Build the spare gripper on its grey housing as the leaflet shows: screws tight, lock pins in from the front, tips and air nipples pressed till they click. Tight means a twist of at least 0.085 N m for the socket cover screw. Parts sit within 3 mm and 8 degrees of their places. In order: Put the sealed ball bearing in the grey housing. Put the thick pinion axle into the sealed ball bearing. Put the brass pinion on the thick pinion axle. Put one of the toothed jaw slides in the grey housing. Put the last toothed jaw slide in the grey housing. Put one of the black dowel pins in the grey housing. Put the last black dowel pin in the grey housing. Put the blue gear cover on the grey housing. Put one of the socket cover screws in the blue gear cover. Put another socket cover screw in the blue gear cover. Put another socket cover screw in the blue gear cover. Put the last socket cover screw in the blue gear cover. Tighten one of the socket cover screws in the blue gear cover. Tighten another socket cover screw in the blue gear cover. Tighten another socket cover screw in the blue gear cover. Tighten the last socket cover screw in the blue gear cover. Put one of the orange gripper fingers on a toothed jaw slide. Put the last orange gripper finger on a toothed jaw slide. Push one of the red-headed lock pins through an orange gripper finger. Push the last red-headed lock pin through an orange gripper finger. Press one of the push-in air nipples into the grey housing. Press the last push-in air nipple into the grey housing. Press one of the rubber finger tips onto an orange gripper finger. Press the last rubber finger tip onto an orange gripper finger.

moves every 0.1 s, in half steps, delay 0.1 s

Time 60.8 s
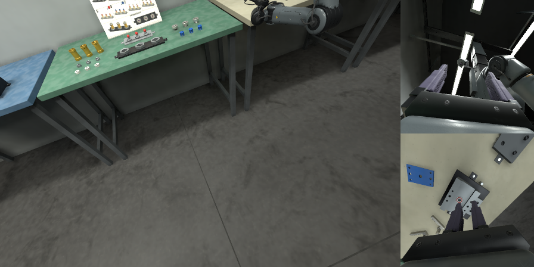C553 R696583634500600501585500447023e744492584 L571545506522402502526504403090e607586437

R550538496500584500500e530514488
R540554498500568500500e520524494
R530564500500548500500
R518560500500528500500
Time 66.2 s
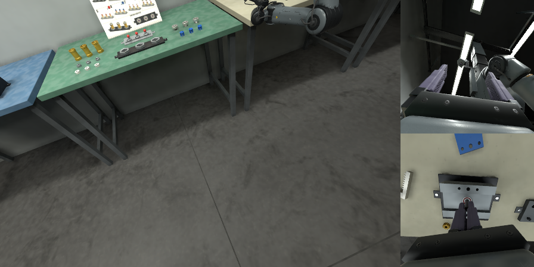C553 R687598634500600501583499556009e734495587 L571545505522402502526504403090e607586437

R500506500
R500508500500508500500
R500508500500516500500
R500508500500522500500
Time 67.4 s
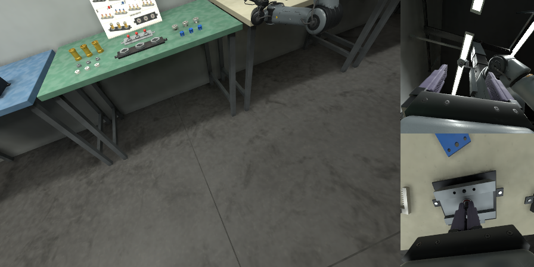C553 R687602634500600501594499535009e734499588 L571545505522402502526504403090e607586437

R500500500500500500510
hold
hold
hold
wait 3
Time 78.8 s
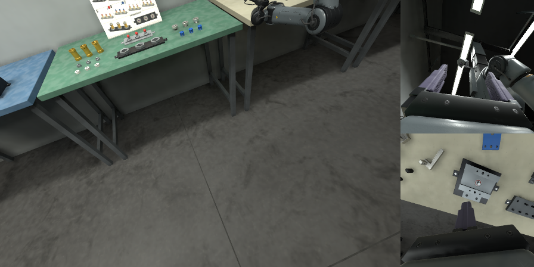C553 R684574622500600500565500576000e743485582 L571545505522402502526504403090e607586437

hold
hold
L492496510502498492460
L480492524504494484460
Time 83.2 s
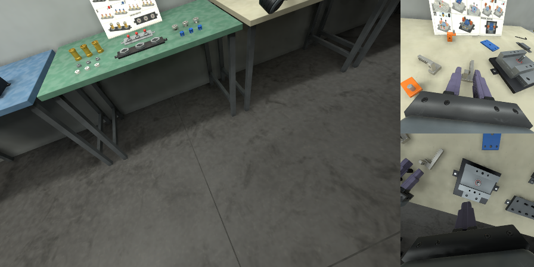C553 R684574622500600500565500576000e743485582 L638601613507542590600500493029e573581500

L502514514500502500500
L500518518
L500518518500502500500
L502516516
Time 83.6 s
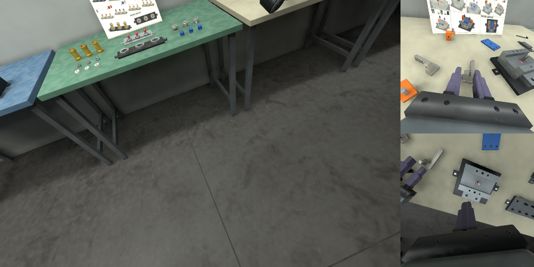C553 R684574622500600500565500576000e743485582 L638604616508542590600500492029e574581501

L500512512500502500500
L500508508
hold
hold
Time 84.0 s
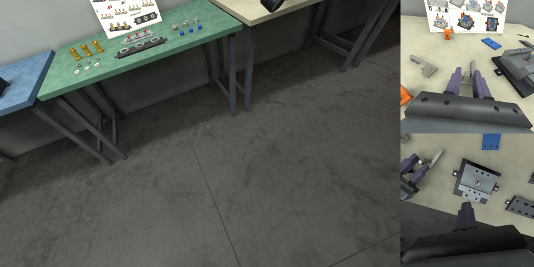C553 R684574622500600500565500576000e743485582 L639606619509542590600500490029e575581502

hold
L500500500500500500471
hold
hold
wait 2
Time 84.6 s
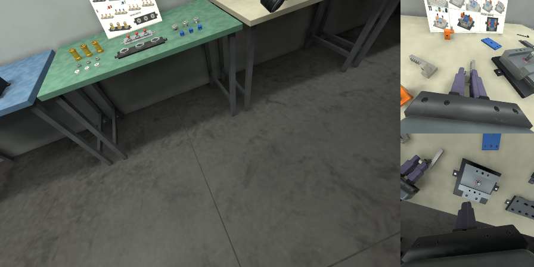C553 R684574622500600500565500576000e743485582 L639606619509542590600500490012e575581502

hold
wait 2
L500486500
L500470500
L500448500
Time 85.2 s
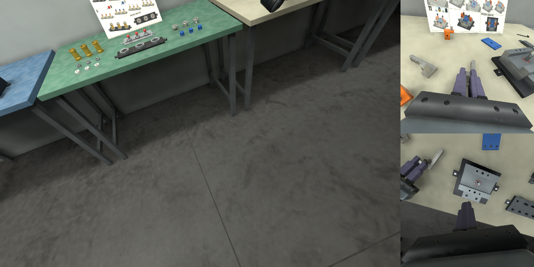C553 R684574622500600500565500576000e743485582 L639605618509542590600500490012e575580502

L500434500
L500426502e478480522
L500426502e476476528
L498434502
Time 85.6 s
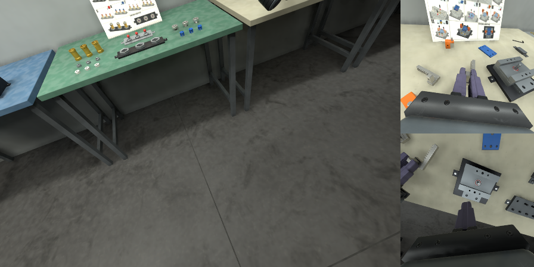C553 R684574622500600500565500576000e743485582 L639592618509543590600500490012e572578505

L500446500
L500462500
L500474502
L500488502
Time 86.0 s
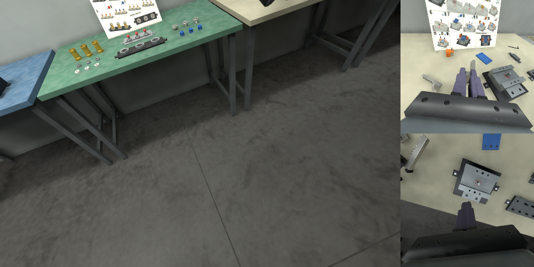C553 R684574622500600500565500576000e743485582 L639580618509543590600500490012e570575509

L500494500
hold
hold
hold
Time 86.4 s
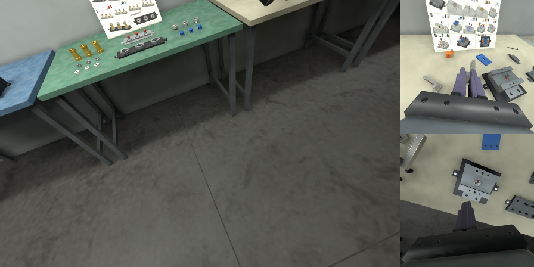C553 R684574622500600500565500576000e743485582 L638579618509542590600500490012e570575509

B500501501
B499505503
R498500500 L500500500 B497511506
B496516509
B495522512
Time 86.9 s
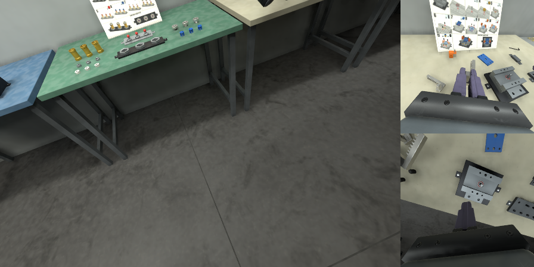C553 R680574621500600500564500577000e740485582 L634579617507542590600500492012e568575507

B493527515
B491532518
B490537521
B489541523
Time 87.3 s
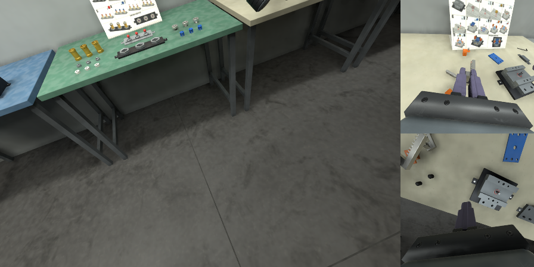C553 R662574614500600500560500580000e725485579 L617579608503542591600500497012e557575496

B488545526
B487550528
B486554530
B485557532
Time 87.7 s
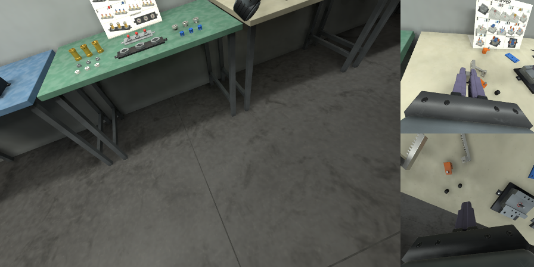C553 R633574602500600500553500585000e700485572 L589579592496542590600500505012e539575477

B483559534
B482562535
B482565537
B482567538
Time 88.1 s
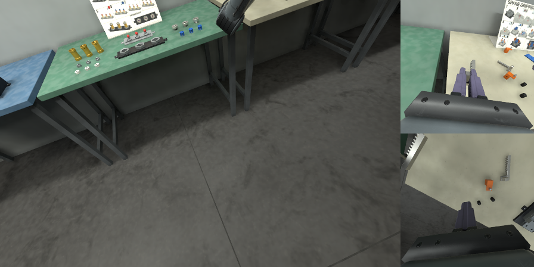C553 R598574582500600500544500590000e668485560 L554579567486542590599500515012e518575449

B481568539
B481569539
B480570540
B480571540
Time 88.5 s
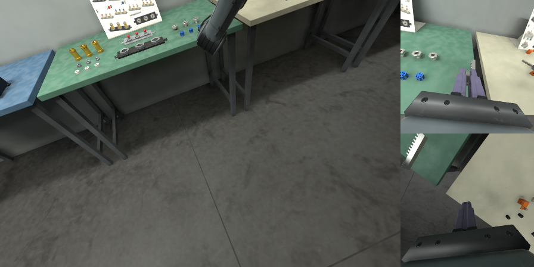C553 R560574555500600500533500595000e633485542 L519579536476542587596500527012e497575414

B480571540
B481570540
B481568539
B481567538
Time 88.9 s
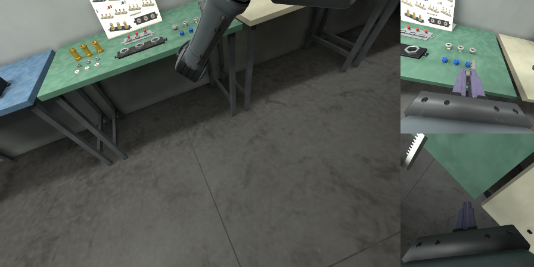C553 R525574523500600500521500598000e599485519 L486579499465542583592500539012e479575375

B482565537
B483563536
B483560534
B484557532
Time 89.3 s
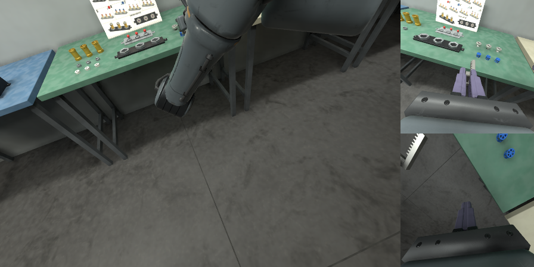C553 R496574491500600500510500600000e570485495 L461579462456542579587500549012e468575338

B485554530
B487550529
B488546526
B489542524
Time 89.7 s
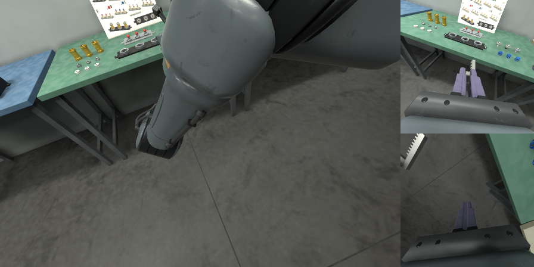C553 R476574462500600500500500600000e549485472 L443579430449542575582500557012e462575306

B490538521
B492532518
B493527516
B494522513
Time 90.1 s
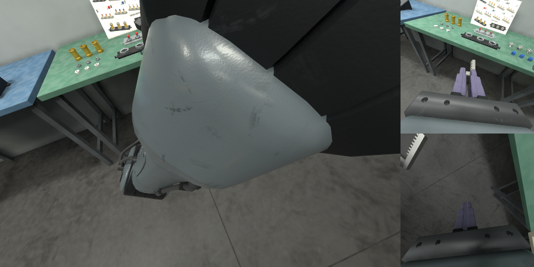C553 R464574441500600500494500600000e535485455 L433579407444542571579500562012e459575283

B496517510
B497512506
B499506503
hold
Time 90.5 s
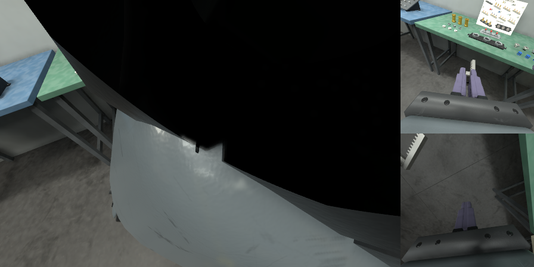C553 R459574432500600500492500600000e529485446 L429579397442542570577500564012e458575272

hold
hold
hold
hold
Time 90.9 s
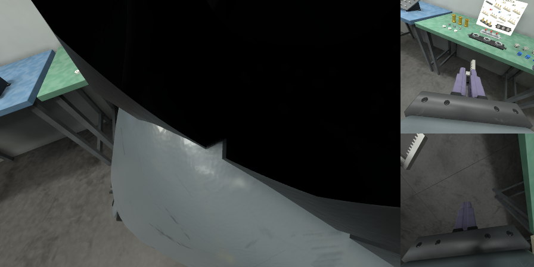C553 R459574433500600500492500600000e529485446 L429579398442542570577500564012e458575272

hold
hold
L494510492504496494500
L488522484506490486500
L480536472510482478500
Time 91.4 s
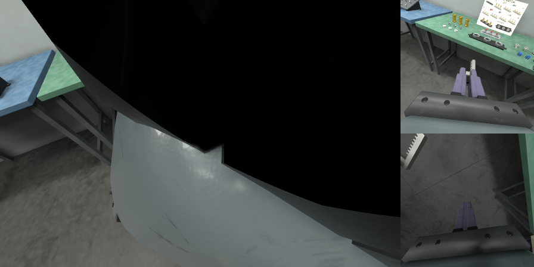C553 R459574433500600500492500600000e528485446 L429580397442543570576498565012e459575272

L476548464514474472500
L470564450518466464500
L466574440522460456500e560536472
L468582432526456454500e570538472
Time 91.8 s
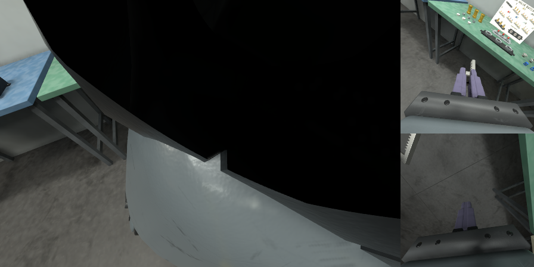C553 R459574432500600500492500600000e528485446 L424590389440549563560476576012e466580267

L472586426526452456500e570532474
L474586422526450456500
L478582422526450458500
L482582420526448460500
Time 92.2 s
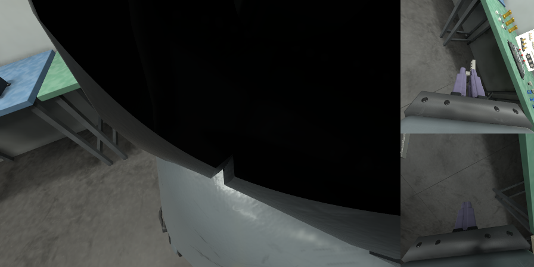C553 R459574432500600500492500600000e529485446 L417609373438559552517446582012e481588261

L489580416526446462500
L493580414526446464500e574514494
L497578414526444466500
L503576414524442468500
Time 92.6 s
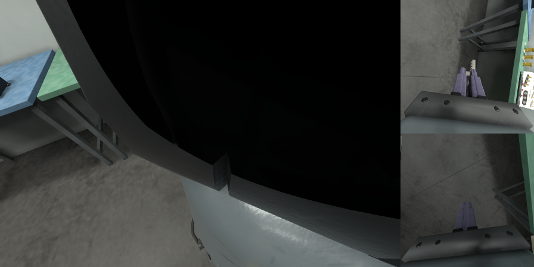C553 R459574432500600500492500600000e529485446 L414627355438568540468432566012e497591258

L505574412524442470500
L509572408526442472500
L515570406526440474500e566496512
L519568406524438474500e562494518
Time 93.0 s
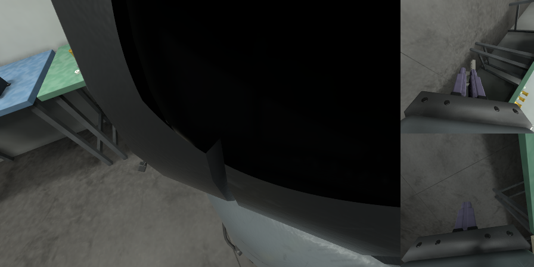C553 R459574432500600500492500600000e529485446 L415644335440576527430435530012e511592259

L523566408524438476500e556492520
L525564406522436480500e552492520
L529560404522434482500e548490524
L535558404522434484500e542490520
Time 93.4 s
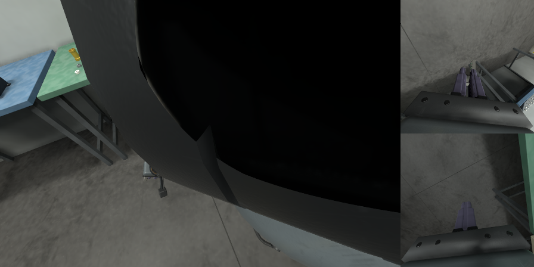C553 R459574432500600500492500600000e528485446 L420659314445582513417448480012e524590263

L537556404520434486500e532492502
L541554404520432488500e526492498
L541548402520430490500e524494492
L547546404518430490500e520494480
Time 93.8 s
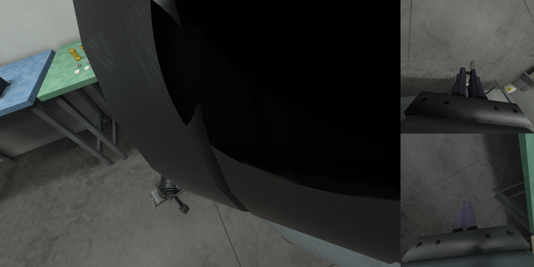C553 R459574432500600500492500600000e529485446 L428671293451587500435464434012e532588265

L551544404518430492500e520494484
L553540404516428496500e522492486
L557540404514428498500e522492486
L559536404514428500500e522492482
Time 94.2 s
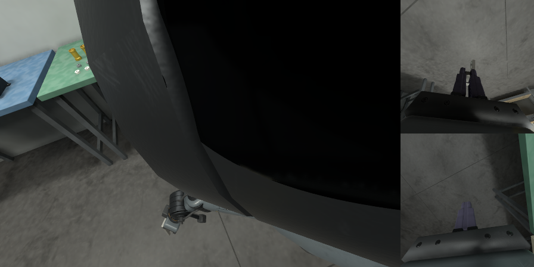C553 R459574432500600500491500600000e528485446 L439681272459591488478478405012e537587261

L561530406514426502500e522492484
L565526406510426504500e522492484
L567526408510426506500e522490492
L567522412508430508500e520490492
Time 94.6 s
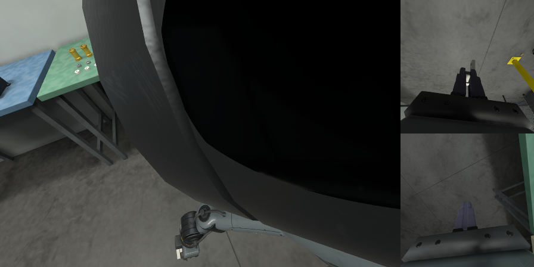C553 R459574432500600500492500600000e528485446 L453688251468592477533487406012e542585258

L562516420506434510500e518490488
L558512428504440510500e516492488
L550508438502450508500e514494490
L540506452502460506500e510496488
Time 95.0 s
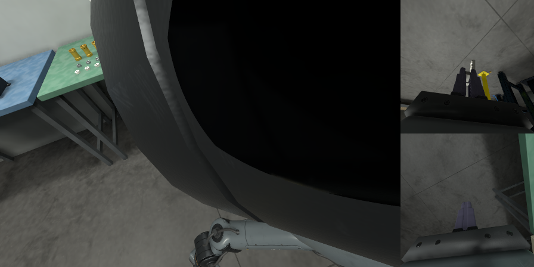C553 R459574432500600500492500600000e528485446 L467693233476591467575495434012e546583256

L532504462500468506500e508496494
L522500472500476504500
L516500484500484504500
L508500492
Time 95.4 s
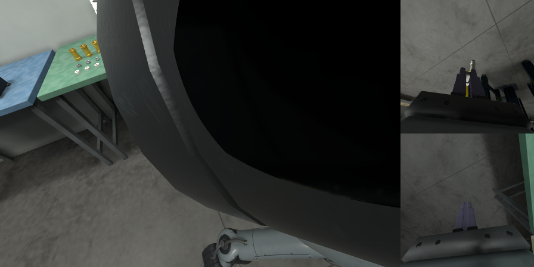C553 R459574432500600500492500600000e528485446 L474694224482591463589499455012e548582255

L504500496498498500500
hold
hold
hold
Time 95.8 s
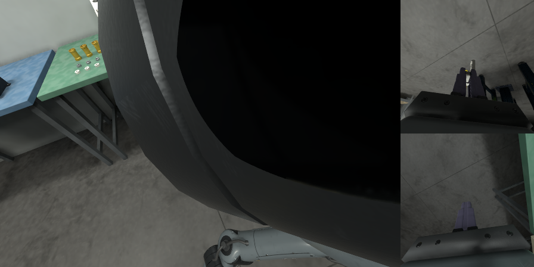C553 R459574432500600500492500600000e528485446 L476694223482591461591500458012e548582255

hold
hold
Le500498480
Le500496462
Le500496462
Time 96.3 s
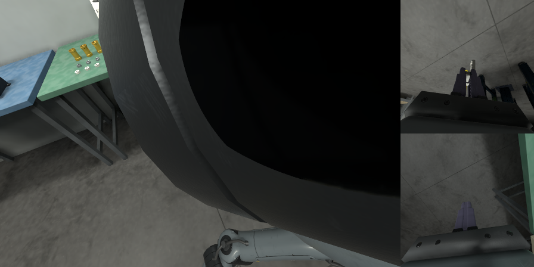C553 R459574433500600500492500600000e528485446 L475694224482590461591500458012e548582254

hold
hold
hold
hold
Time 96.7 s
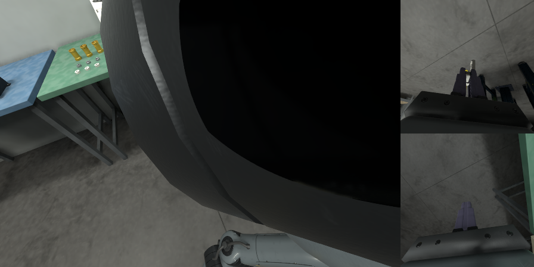C553 R459574432500600500492500600000e528485446 L475694224482591461591500458012e548581249

hold
B501500501
B504502503
B509506507
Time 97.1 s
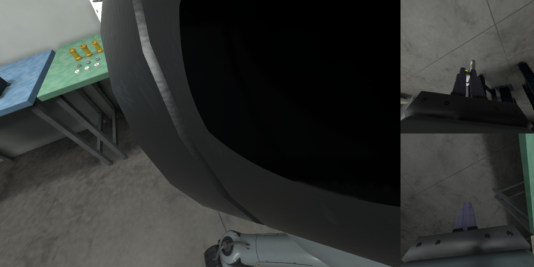C553 R459574432500600500491500600000e528485446 L476694223482591461591500458012e548581249

B515509511
L494498496500500500500 B520512516
B525515520
L498498500 B530519523
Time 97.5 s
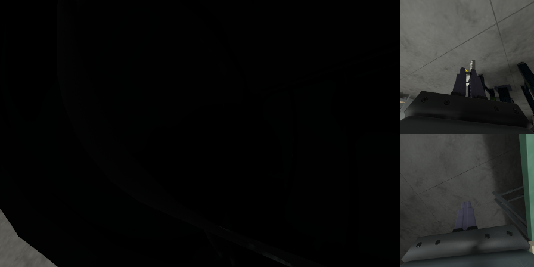C553 R446574428500600500487500599000e517485445 L471694220484591461592500462012e543581249

B535522527
B539525530
B543527533
B547529536
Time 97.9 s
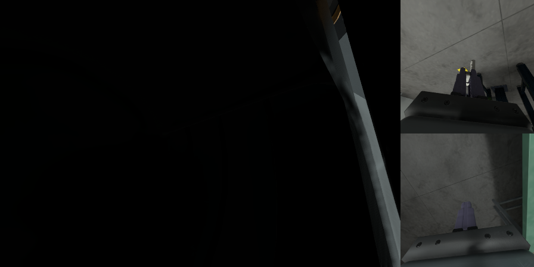C553 R417574417500600500479500598000e489485440 L460694212487591460595500470012e531581246

B549531539
B552534542
B555536544
B557537545
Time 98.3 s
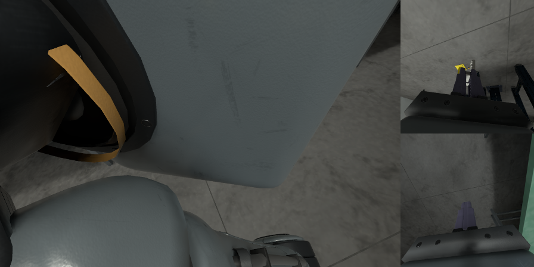C553 R379574397500600500467500594000e449485429 L447694198492591459598500482012e513581242

B559538546
B560539547
B560539548
B560539548
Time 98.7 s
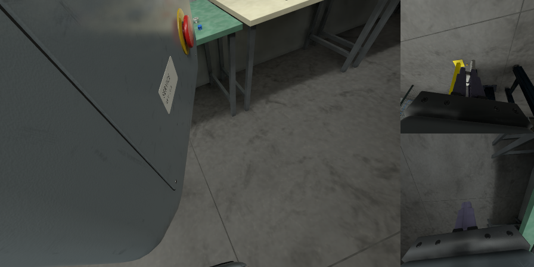C553 R338574367500600500454500589000e402485409 L433694181498591458600500496012e493581233

B560539548
B560539547
B559538546
B557537545
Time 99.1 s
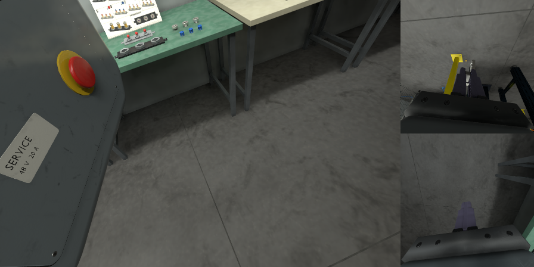C553 R300574332500600500442500581000e358485382 L422694161504591458599500510012e473581222

B554535543
B552533541
B549531539
B545529536
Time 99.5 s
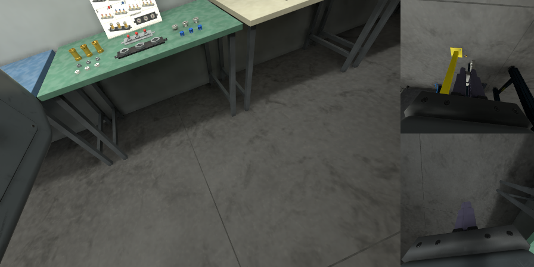C553 R272574295500600500431500573000e322485353 L414694142510591459597500523012e457581209

B542527533
B539524530
B534521527
B529518523
